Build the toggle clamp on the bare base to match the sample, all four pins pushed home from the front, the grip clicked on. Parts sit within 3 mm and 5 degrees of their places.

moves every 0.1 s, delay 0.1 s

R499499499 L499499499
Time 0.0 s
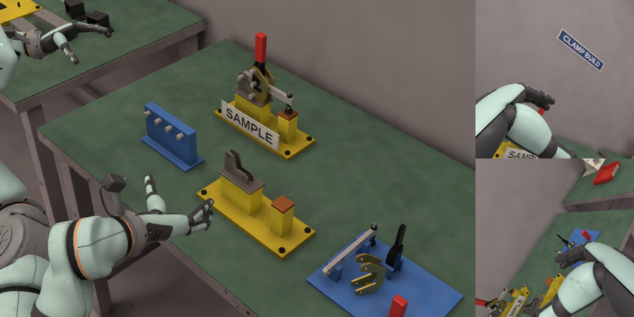C540 R478657420507515599590542487081t513490603i518589604m503590605e426700344 L420669547582511444443529423081t513510603i518411604m503411605e315714577

R498495499e487488496 L498495499
R497487498e468468491 L497486498e499489497
R496479497501500499500e461452489 L496477498501500499500e498482495
R496474497e465447491 L497474498e498478494
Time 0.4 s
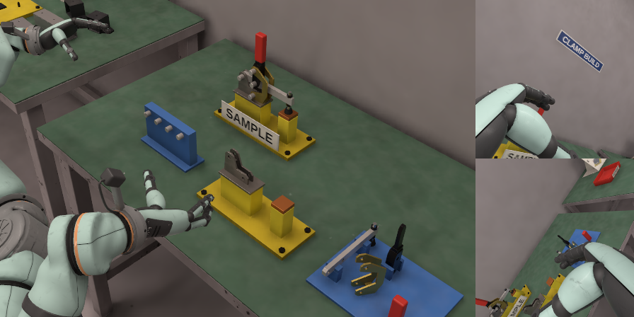C540 R478653420507515599590542488081t513490603i518589604m503590605e420693342 L420665547582511444443529423081t513510603i518411604m503411605e315712577

R498475499e474448493 L499475499e499478494
R501479501e483455494 L501480501e499481493
R503487502e493470495 L502488502e498487493
R502495502499500501500e500487498 L502496502499500501500e499495496
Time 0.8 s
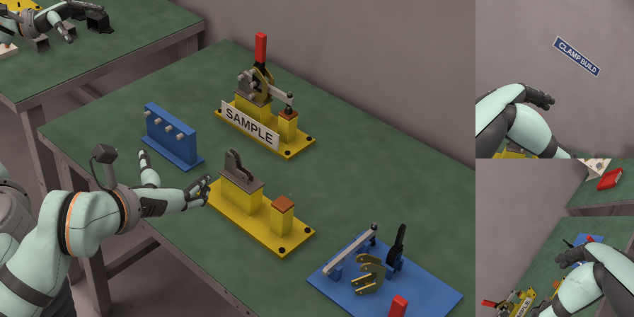C540 R478644420507514599590541488081t513490603i518589604m503590605e408671339 L419656547582510444443530423081t513510603i518411604m503411605e315702574

hold
hold
hold
hold
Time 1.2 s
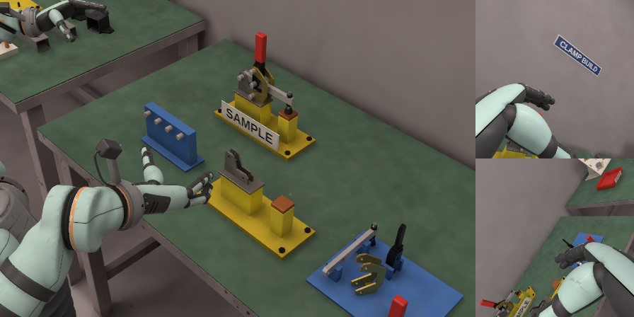C540 R479643421507515599590542487081t513490603i518589604m503590605e408667338 L420655547582511444443529423081t513510603i518411604m503411605e314701573

hold
L498498499 B500494503
B501483508
B501471513
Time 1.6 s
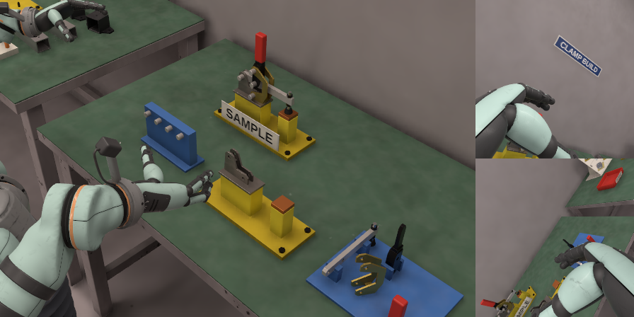C540 R479643421506516599590541488081t513490603i518589604m503590605e409668337 L420655547582510444444529422081t513510603i518411604m503411605e315701572

B502461518
B503451523
B503444526
B503439528
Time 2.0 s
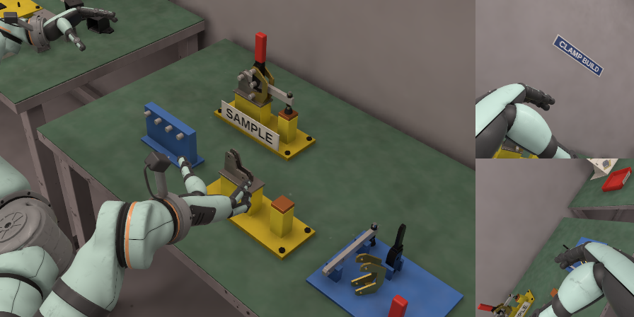C540 R495643414500515599591542493081t513490603i518589604m503590605e427668329 L428655537585510449448529419081t513510603i518411604m503411605e321701559

B504437529
B504437529
B504438529
B504443527
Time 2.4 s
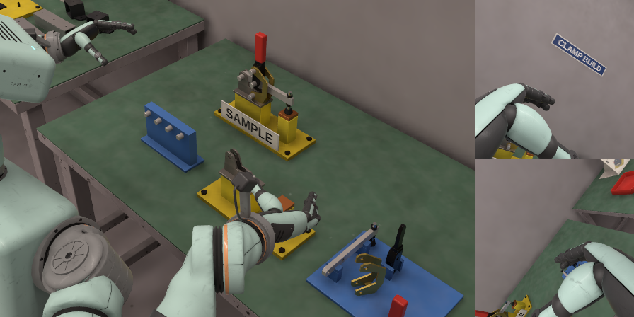C540 R519643408491515598591542502081t513490603i518589604m503590605e458667317 L441655524590511457456529415081t513510603i518411604m503411605e331701536

B503450523
B502459519
B501469514
B501480509
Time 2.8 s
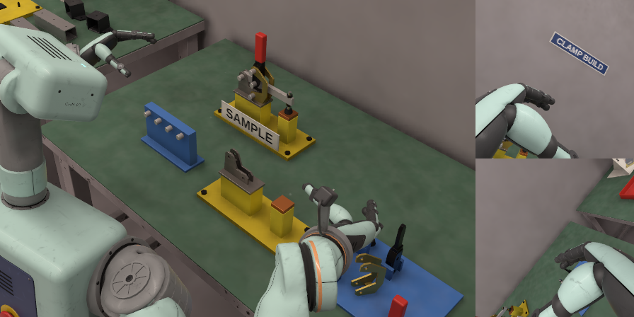C540 R537644404485515598590542508081t513490603i518589604m503590605e484667309 L452655515592511463462529412081t513510603i518411604m503411605e341701519

hold
hold
hold
hold
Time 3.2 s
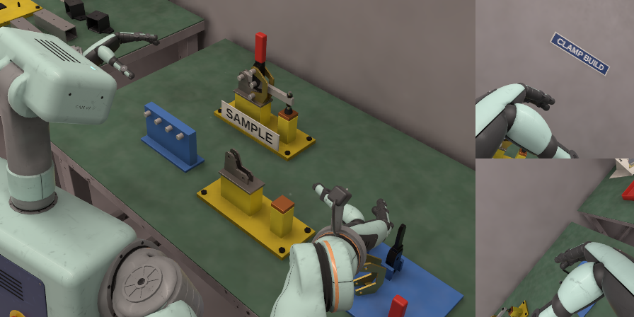C540 R539643405484515597590542509081t513490603i518589604m503590605e490667308 L453655515593510464463529412081t513510603i518411604m503411605e344701515

hold
hold
hold
hold
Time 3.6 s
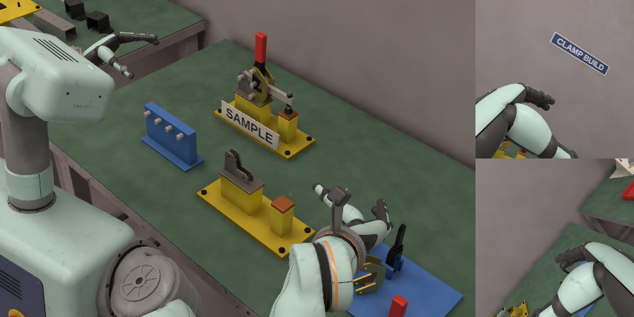C540 R539643404484515597590542509081t513490603i518589604m503590605e490668308 L453655514593511464463529412081t513510603i518411604m503411605e344701515

hold
Lm500501500
Li498500500m500513500
Li497500500m500540488
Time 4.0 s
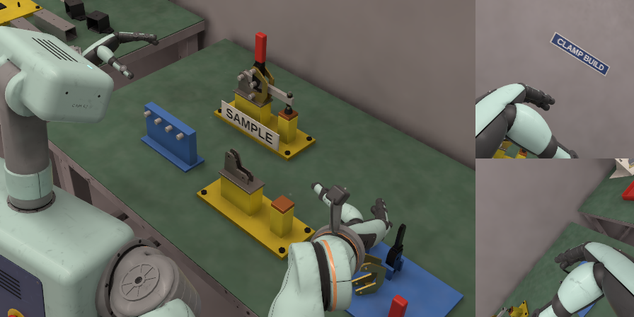C540 R539643405484515597590542509081t513490603i518589604m503590605e490668308 L453655515593510464463529412081t513510603i518411604m503411605e344701515

Li496500500m501547471
Li497500500m502537460
Li498500500m502517468
hold
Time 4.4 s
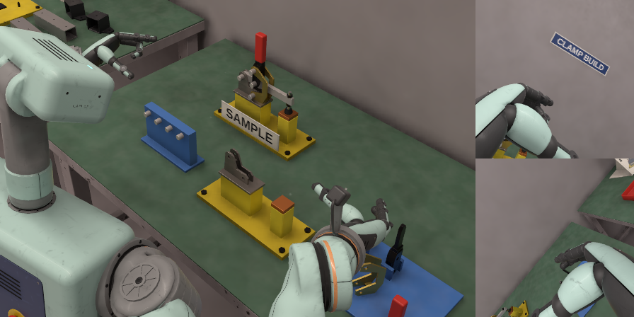C540 R539643405484515597590542509081t513490603i518589604m503590605e490667308 L453655514593511464463529412062t513510603i514411604m505461573e344701515

hold
Lm500501498
hold
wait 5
L498497498
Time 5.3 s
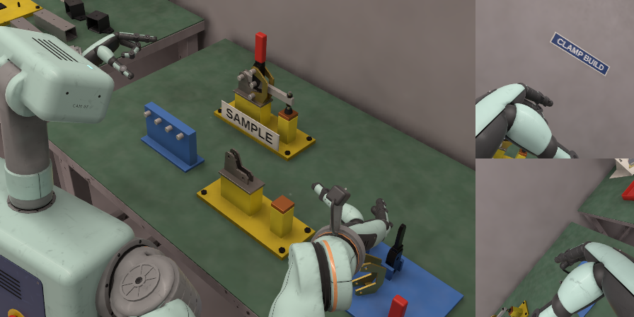C540 R539643405484515597590542509081t513490603i518589604m503590605e490667308 L453655515593511464463529412061t513511603i513411604m505464563e344701515

hold
hold
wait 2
L499500500502500501500
L500502502506499502500e500500500
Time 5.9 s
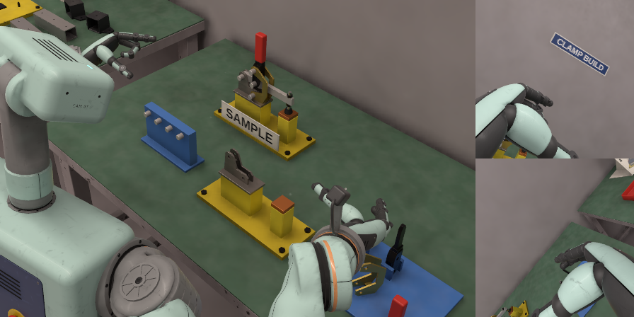C540 R539643405484515597590542509081t513490603i518589604m503590605e490667308 L453655514593511464463529412061t513511603i513411604m505464563e344701515

L500505504510498504500e501502500
L500508505514497506500e500502499
L499510507517497508500e499501499
L499513509521497510500e498501498
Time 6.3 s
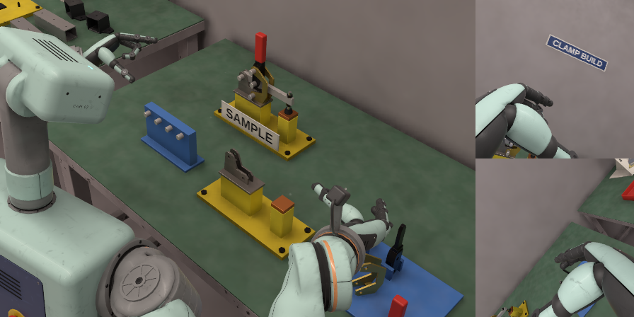C540 R539643405484515597590542509081t513490603i518589604m503590605e490668308 L453658516593521469463539416061t513511603i513411604m505464563e344701515

L499516511525497512500e498501498
L498518513528497514500e498501498
L497521514530498515500e497501498
L496523516533499517500e497501498
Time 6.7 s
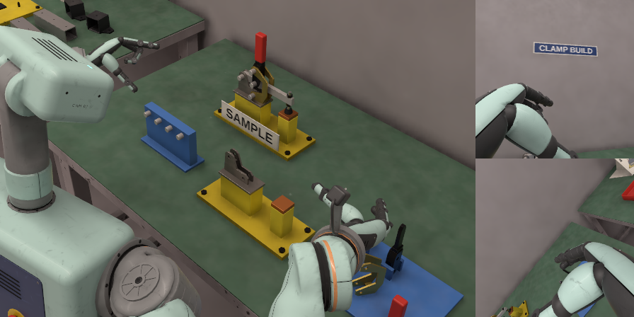C540 R539643405484515597590542509081t513490603i518589604m503590605e490667308 L453665521589543483459557429061t513511603i513411604m505464563e343702514

L495524518535500519500e497501498
L493524519537501521500e497501498
L492524520539503522500e497501498
L490524521540504523500e497501497
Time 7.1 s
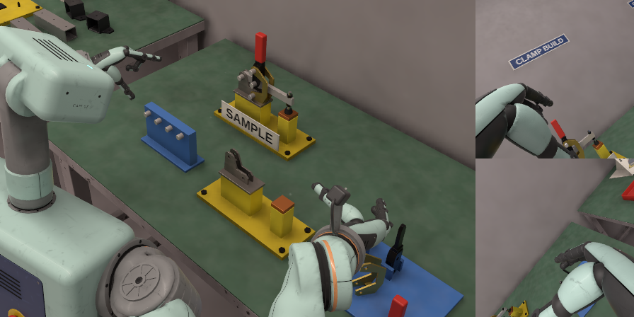C540 R539643405484515597590542509081t513490603i518589604m503590605e490667308 L450678531571569517438572468061t513511603i513411604m505464563e342703513

L489523521540506523500e496501497
L489522521540508524500e497501498
L488521521540510524500e497501498
L488519520539511524500e496501497
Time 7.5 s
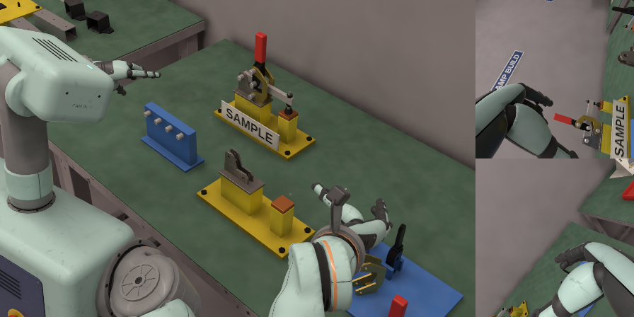C540 R539643405484515597590542509081t513490603i518589604m503590605e490668308 L445689542549568555415550515061t513511603i513411604m505464563e340704512

L489517518537512523500e497501497
L489515516535513523500e497501498
L490514515534514522500e497501498
L492512513532515521500e498501498
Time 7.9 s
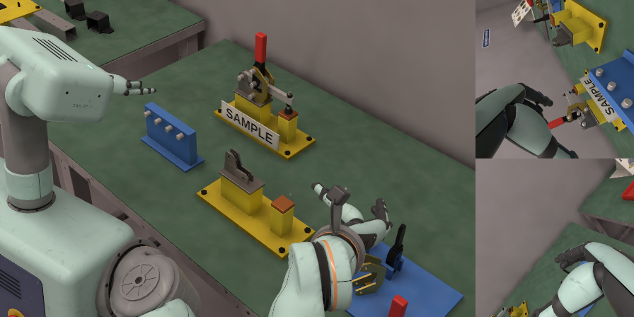C540 R539643405484515597590542509081t513490603i518589604m503590605e490668308 L440697551542545579411500547061t513511603i513411604m505464563e339704510

L493511511529515519500e498501498
L493510508526515517500e497501498
L494508507524514515500e498501498
L495506506521513513500e499501498
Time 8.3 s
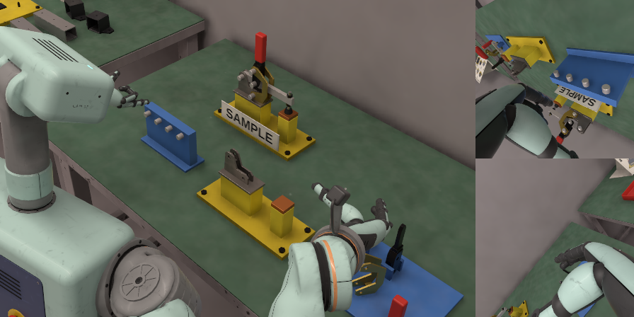C540 R539643405484515597590542509081t513490603i518589604m503590605e490668308 L437702557551521583431453555061t513511603i513411604m505464563e337705509

L496506504517511512500e499501498
L497505502514509510500e499500499
L498503501511508507500e499500499
L498502501508506505500
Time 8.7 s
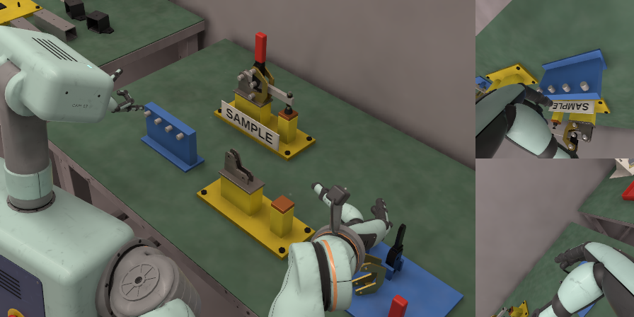C540 R539643405484515597590542509081t513490603i518589604m503590605e490667308 L436705559563510577451427548061t513511603i513411604m505464563e337705508

L499500500505503503500
L499499500
hold
L499498499500500500500
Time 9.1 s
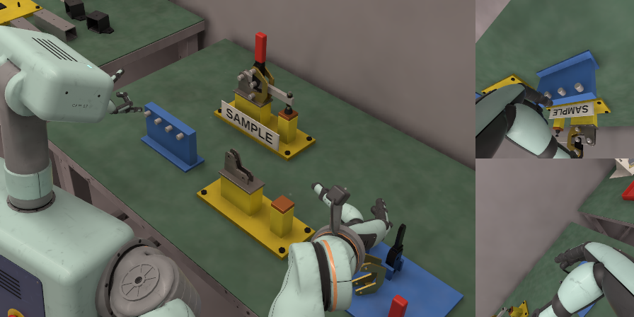C540 R539643405484515597590542509081t513490603i518589604m503590605e490667308 L436706559567507574458421545061t513511603i513411604m505464563e336705508

hold
R500499499t500501501i500499501m500498500 L500499499t500499500i500502500
R507503495500498498500t500507501i500493501m500493500e510515502 L500506499t500493501i500507501
R517510491500495496500t500511501i500488501m500488500e523534506 L499516499t500488501i500511501
R528519489500492494500t500514501i500489500m500488500e533548513 L500524499t500485501i500514501
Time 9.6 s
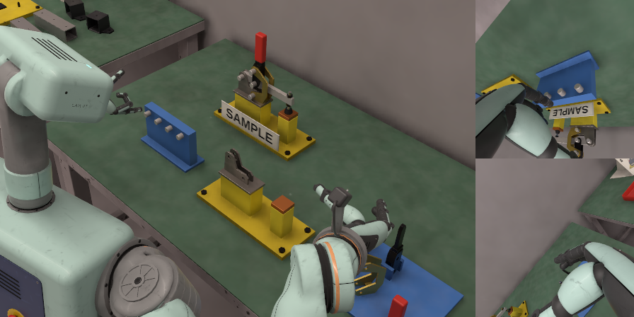C540 R540644404483515597591541509081t513490604i518588605m503589605e492670308 L436707559567507574458421545059t513510603i513413604m505464563e336706508

R534528491499489492500t500511500i500494499m500489500e536550518 L500529499t500487500i500514500
R536537499497485491500t500505500m500495500e533542522 L500531499t500488500i500513500
R534543508496483489500t500503500i500497500m500496500 L499529499t500487500i500512500
R529546517495481488500t500506500i500496500 L498524499t500494500i500504500m500500499
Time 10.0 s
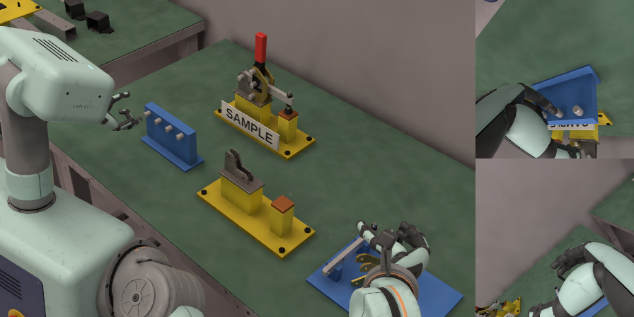C540 R554657401467519593592531526057t513505604i518575606m503574605e506691316 L436720559567507574458421545033t513493604i513431605m505464563e337714503

R524546524494480487500t500501500i500500499m500499500 L498517500t500501500
R519544530494479486500t500502500i500500499m500499500 L499509500t500498500i500502500
R514541534494478485500t500498500i500499500 Lt500497500
R510537535495478484500e531510533
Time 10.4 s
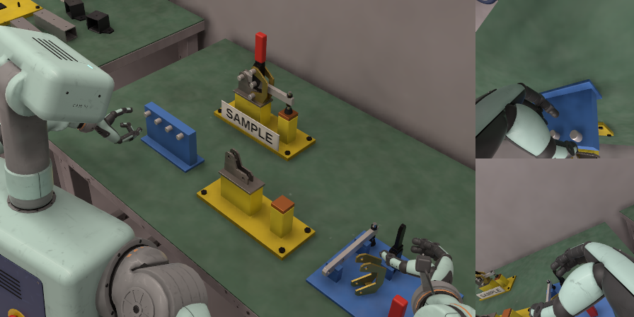C540 R565678411445533577584517552053t513508605i518574605m504573605e519700327 L436729559567507574458421545026t513488605i513436605m505464562e337718500

R507533534495479484500e529508534 Lt500497500i500503500
R504529534495479484500 Lt500499500i499500500m500500501
R501526533496479483500 Lt500499500
R501523531496479483500
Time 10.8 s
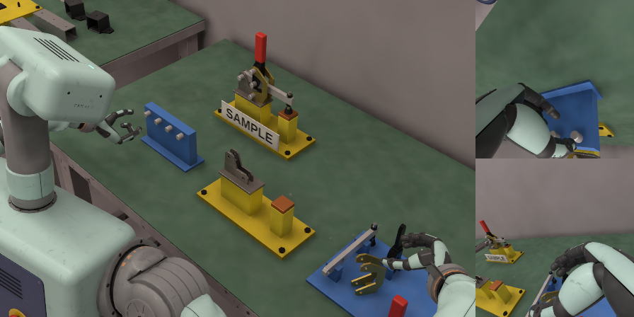C540 R568693424434550556567505574053t513507605i518572605m504572605e532703342 L436729559567507574458421545020t513484605i513439605m505464562e337718500

R500520529496479483500
R500517527497479483500
R501516525497479483500
R501513522497479483500
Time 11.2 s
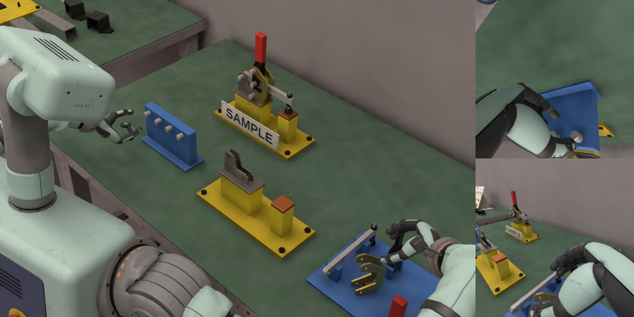C540 R569705439435571527534495594053t513507605i518572605m504572605e541702357 L436729559567507574458421545020t513483605i512438605m505464563e337718500

R502510520497480483500
R504508518497480483500
R505506515497480483500e509496535
R503508512498482485500e505499529
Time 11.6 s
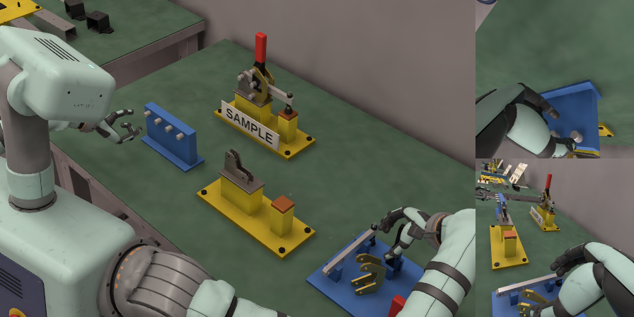C540 R571711447450587504501495600053t513507605i518572605m504572605e547699372 L436729559567507574458421545020t513483605i512438605m505464563e337718500

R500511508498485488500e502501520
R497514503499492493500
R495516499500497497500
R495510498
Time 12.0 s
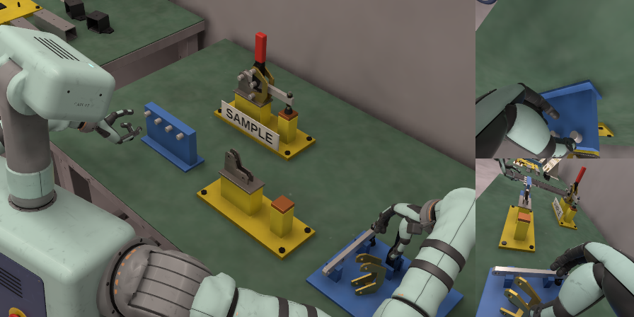C540 R572717451466594493479500598053t513507605i518572605m504572605e548700381 L436729559567507574458421545020t513483605i512438605m505464563e337717500

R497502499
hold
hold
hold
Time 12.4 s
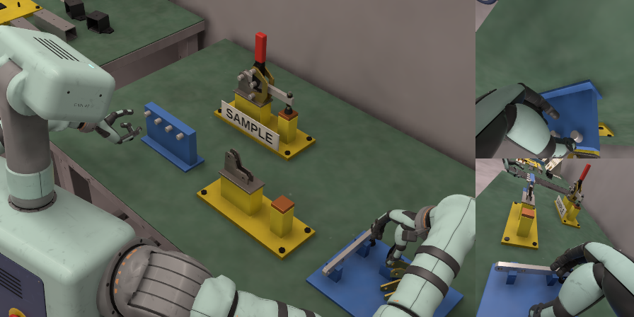C540 R571720451467594493478500598053t513507605i518572605m504572605e547702380 L436729559567507574458421545020t513483605i512438605m505464563e337717500

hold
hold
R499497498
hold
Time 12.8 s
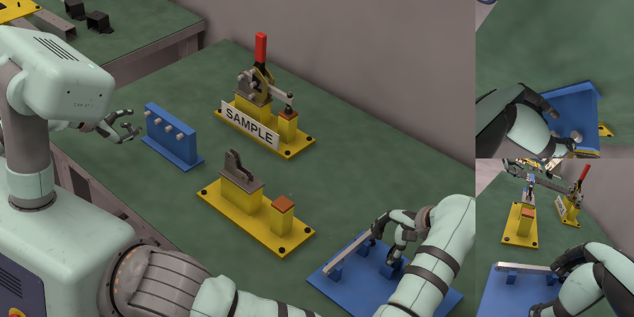C540 R571720451467594493478500598053t513507605i518572605m504572605e547702380 L436729559567507574458421545020t513483605i512438605m505464563e337717500

hold
R502487498500502500500
R509477497500504500500
R524482493500505500500
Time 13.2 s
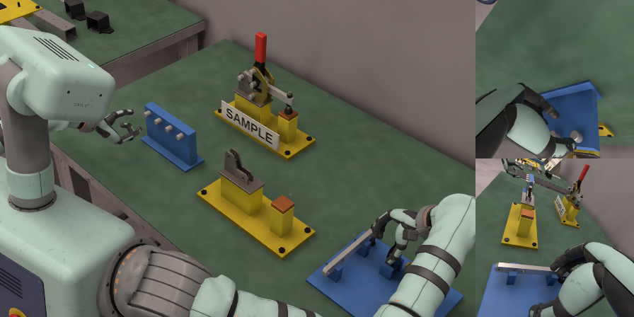C540 R571718450466594493479500598053t513507605i518572605m504572605e548700379 L436729559567507574458421545020t513483605i512438605m505464563e337718500

R537492490500505500500
R540504489500505499500
R537513490500505499500
R527514492500504499500
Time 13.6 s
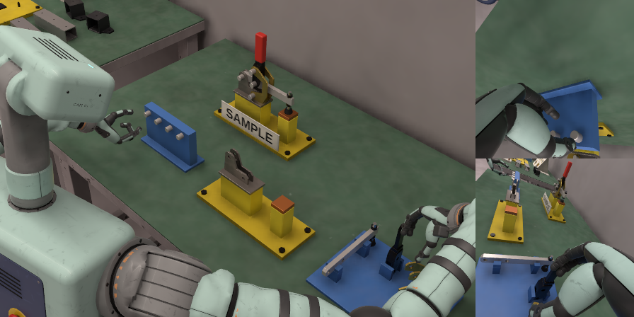C540 R585714447466594496487500599053t513507605i518572605m504572605e550694384 L436729559567507574458421545020t513483605i512438605m505464563e337717500

R516512494499503499500
R507506497
R501501499
hold
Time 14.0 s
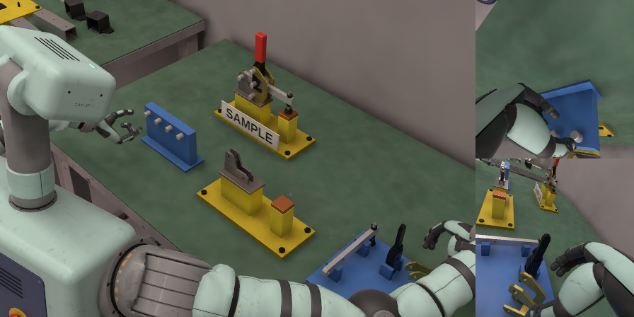C540 R594720445465594497491500600053t513507605i518572605m504572605e551692390 L436729559567507574458421545020t513483605i512438605m505464563e337717500

hold
R496505500501499499500t500502500i500497500m500497500 L507499507t499497500i500503500e511504506
R494513501501498499500t500505500i500495500m500495500 L514498515t499495500i500505500e520505511
R494516501500498500500m500495500 L514498515t500495500i500505500
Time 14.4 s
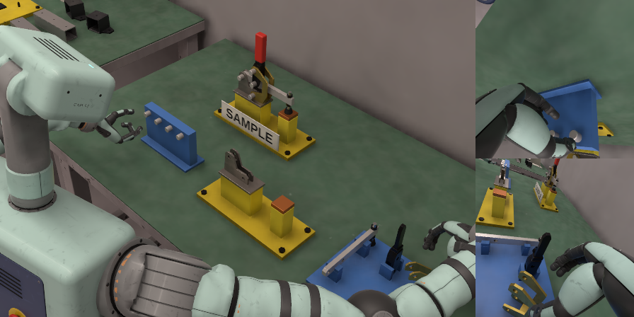C540 R594721445466594497490500600052t513507605i518571605m504572605e551693389 L437729560567507574458421545019t513483605i512438605m505464563e339718501

R493515499t500505500i500495500m500495500 L511498511t500495500i500505500
R493512498t500504500i500495500m500495500 L505499505t500495500i500505500
R494509498t500504500i500495500m500495500 Lt500496500i500505500
R496504499t500504500i500495500m500495500 Lt500496500i500505500
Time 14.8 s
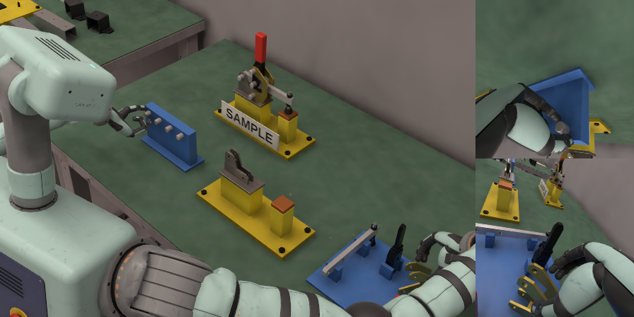C540 R592729445466594496489500599041t513512605i518565605m504565605e549698387 L443729566567507574458421545010t513477605i513444605m505464563e345719505

R498500500t500504500i500495500m500495500 Lt500495500i501506500
Rt500504500i500495500m500495500 Lt500495500i501506500
Rt500504500i500495500m500495500 Lt500495500i500503500
Rt500505500i500495500m500495500 Lt501496498i501505498m500500499
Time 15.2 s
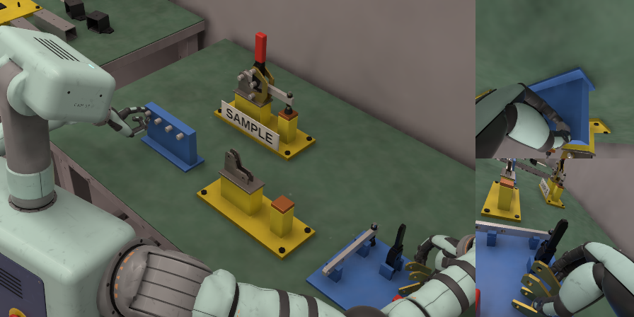C540 R591730445466594496489500599030t513516605i517559605m504559605e549699387 L442729566567507574458421545004t513473605i513449606m505464563e345719505

Rt500505500i500495500m500495500 Lt501492497i501509496m500500498
Rt500501500i500499500m500499500 Lt501488496i502513495m500500497
Rt501515496i500490497m500495498 Lt501488496
Rt503530489i499482493m500491496 Lm500500497
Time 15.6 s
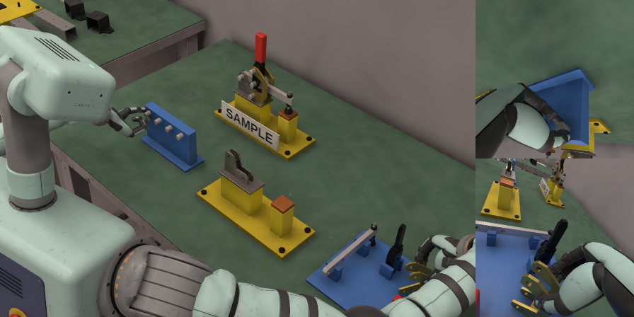C540 R591730445466594496489500599025t513518605i518556606m504556606e549699387 L443729566567507574458421545003t513472604i513451605m505464561e345719505

Rt504539482i499475489m500487494 Lm500500497
Rt504537482
Rt504538482i499473488m501485494
Lm500500497
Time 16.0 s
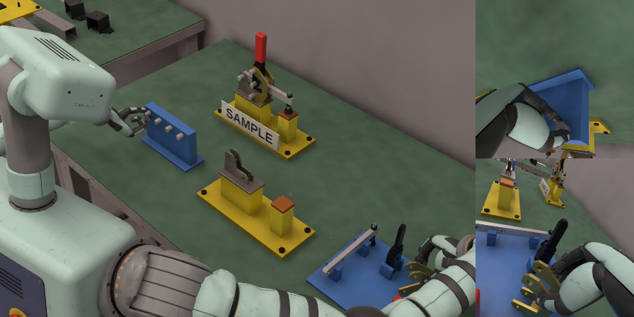C540 R591730445466594496489500599021t513521604i518555605m503556605e549699387 L442729566567507574458421545002t513472604i513451605m505463558e345719505

hold
hold
Lm500500498
Rt507538481i497475488
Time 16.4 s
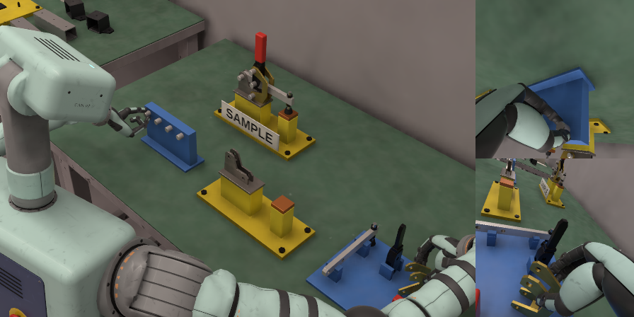C540 R591730445466594496489500599021t512521605i519554605m504555605e549699387 L442729566567507574458421545002t513472604i513451605m505463555e345719505

hold
Lm500499498
hold
hold
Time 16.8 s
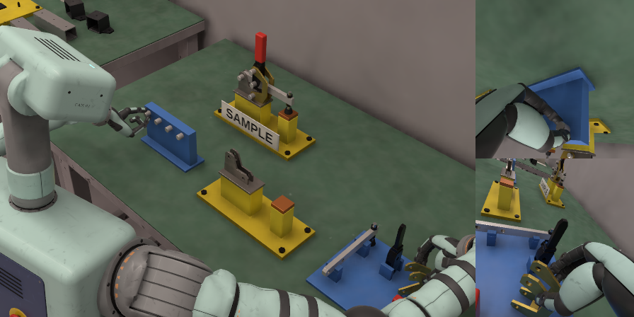C540 R591730445466594496489500599021t514521605i519554605m504555605e549699387 L443729566567507574458421545002t513472604i513451605m506463554e345719505

Rt504538481
hold
hold
hold
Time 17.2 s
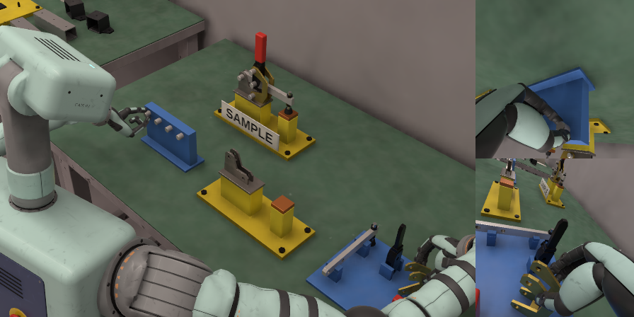C540 R591730445466594496489500599021t513521605i519554605m504555605e549699387 L443729566567507574458421545003t513472604i513451605m506462552e345719505

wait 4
R498497500
hold
hold
hold
